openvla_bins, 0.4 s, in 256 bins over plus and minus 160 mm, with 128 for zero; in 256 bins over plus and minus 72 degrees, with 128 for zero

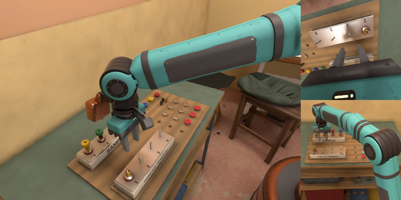R -59 130 554, 4 81 59, -55 51 -66, 38. Camera 1279, -4 -81 -59

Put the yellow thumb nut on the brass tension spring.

140 95 192 128 128 128 88
